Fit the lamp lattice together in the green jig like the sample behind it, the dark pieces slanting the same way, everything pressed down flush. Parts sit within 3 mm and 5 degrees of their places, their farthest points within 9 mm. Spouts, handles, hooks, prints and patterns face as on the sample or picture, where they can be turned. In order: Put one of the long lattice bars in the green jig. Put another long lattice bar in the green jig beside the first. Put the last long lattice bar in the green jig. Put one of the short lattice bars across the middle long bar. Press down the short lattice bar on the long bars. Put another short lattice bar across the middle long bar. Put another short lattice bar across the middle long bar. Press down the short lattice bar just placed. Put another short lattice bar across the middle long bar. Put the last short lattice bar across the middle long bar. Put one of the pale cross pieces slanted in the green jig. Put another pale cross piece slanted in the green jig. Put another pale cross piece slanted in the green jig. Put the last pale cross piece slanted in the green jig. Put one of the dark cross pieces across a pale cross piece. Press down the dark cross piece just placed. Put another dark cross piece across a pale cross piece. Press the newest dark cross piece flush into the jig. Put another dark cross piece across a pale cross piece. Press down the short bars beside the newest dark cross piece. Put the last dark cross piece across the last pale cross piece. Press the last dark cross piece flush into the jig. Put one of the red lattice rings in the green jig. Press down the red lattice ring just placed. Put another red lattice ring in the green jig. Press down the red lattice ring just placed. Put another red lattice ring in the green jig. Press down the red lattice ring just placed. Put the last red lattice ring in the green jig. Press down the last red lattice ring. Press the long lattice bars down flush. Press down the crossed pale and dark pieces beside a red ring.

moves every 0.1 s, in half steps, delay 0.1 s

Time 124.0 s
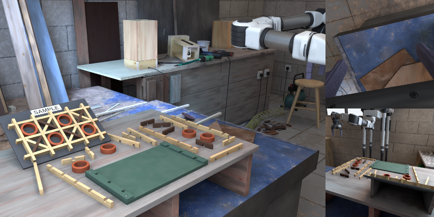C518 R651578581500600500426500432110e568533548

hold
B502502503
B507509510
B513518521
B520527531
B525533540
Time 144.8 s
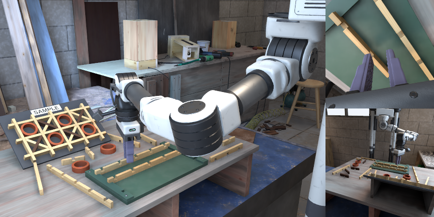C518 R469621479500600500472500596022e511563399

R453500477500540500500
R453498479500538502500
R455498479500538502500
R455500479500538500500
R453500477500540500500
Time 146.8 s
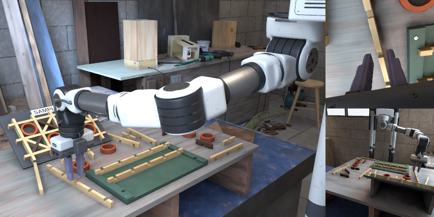C518 R434626462500600500567500574022e503555405

R505534497e506526501
R505538497e504518501
R500526498e502512502
R500514500e500504502
Re500504502
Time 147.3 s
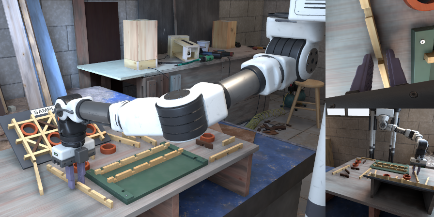C518 R434633461500600500567500574022e504559405

hold
R500500500500500500478
hold
hold
hold
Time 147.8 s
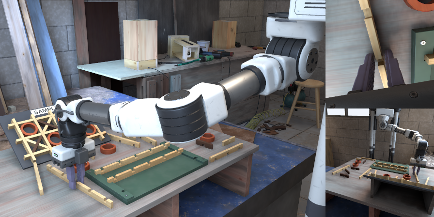C518 R434633461500600500567500574009e504560405

hold
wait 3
R500476502
R504454503500502500500
R520450503500514500500
R538466506500528500500
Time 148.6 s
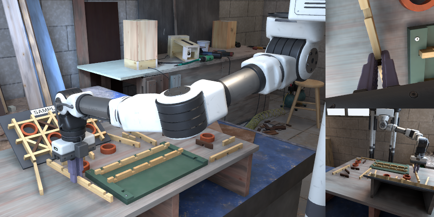C518 R435627462499600500568501573008e504557405

R547480509500538500500
R551488510500540498500
R551494510498538498500
R551498511500538498500
R551500511500540500500
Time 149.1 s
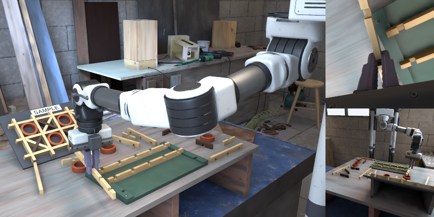C518 R447623464499600499588501548008e508554399

R553500510500540500500
R553500510500540500500
R551500510500538498500
R551500510500538498500
R551500511500540500500e514500486
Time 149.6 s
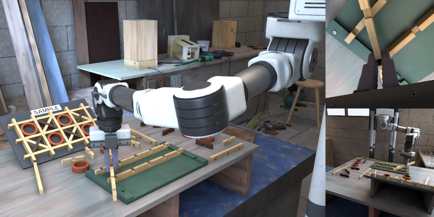C518 R461623467500600500599500511008e513552393

R551500511500540500500
R551500510500540500500
R551500510500538498500
R551500510500538498500
R551500510500538500500
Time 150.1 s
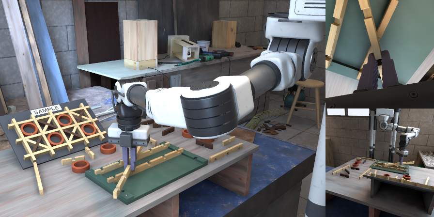C518 R473623470499600500598501480008e515551391

R551500510500540500500
R551502511500540500500
R551504511500540498500
R551504511500538500500e505498497
R551506510500538500500e507504495
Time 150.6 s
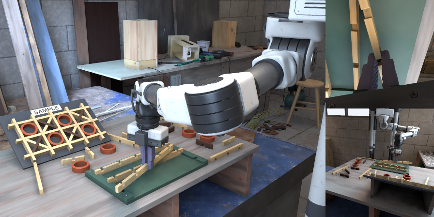C518 R486623473499600500585501447008e517549389

R547508509500534500500e505502497
R539510508500530498500
R527514506500520498500
R516516502500512500500
R506512501
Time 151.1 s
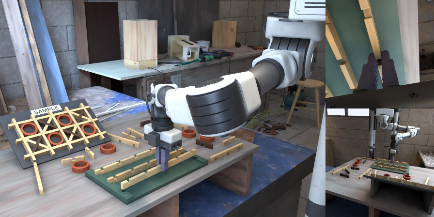C518 R496626475500600500569500428008e518549388

R502504500500502500500
hold
hold
R498502500
R498504502
R498506502
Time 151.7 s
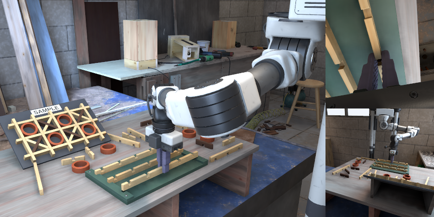C518 R496627475500600500568501427008e518550388

R500508500
R500512500
R500516500
hold
R500504500
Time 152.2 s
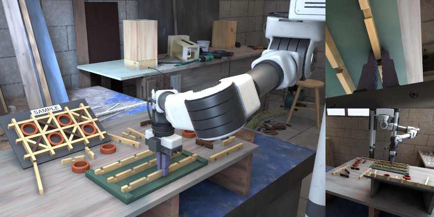C518 R496630475500600500568501426008e517551389

hold
hold
R500502500500500500511
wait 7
R500476500
R506456503
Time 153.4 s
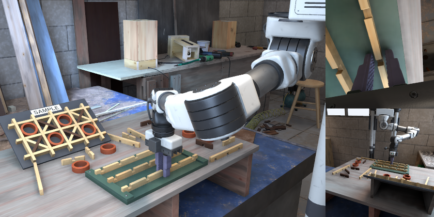C518 R496630475500600500568501426019e517551389

R529452520e489484508
R558466543500502500503e474500523
R578480558e462518541
R586490563
R585498567
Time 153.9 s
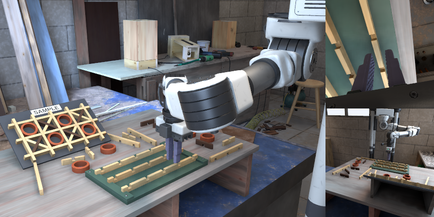C518 R506621482499600500567501426019e513549392

R581500570498502500500
R576500578e433538601
R575500582e439548614
R579500580
R586502575500502500500
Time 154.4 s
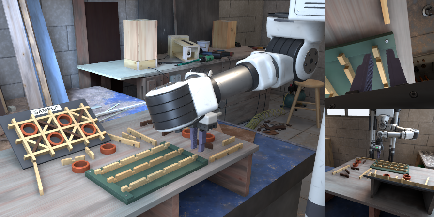C518 R528621503499600500567500425022e495560422

R593504568
R595508558e485548631
R587514541e497548607
R573520525500502500500e504540583
R547524511e505526547
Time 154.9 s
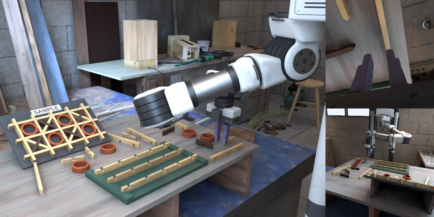C518 R551623517499600500566500425022e491571452

R522522503e506518517
R506516499e502508498
hold
hold
hold
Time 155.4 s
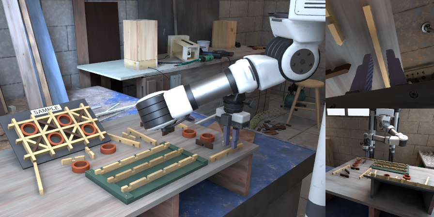C518 R555627518499600500565500424022e492573455

R500514502502500498500
R501526504
R501530504
R500522502
R500512500
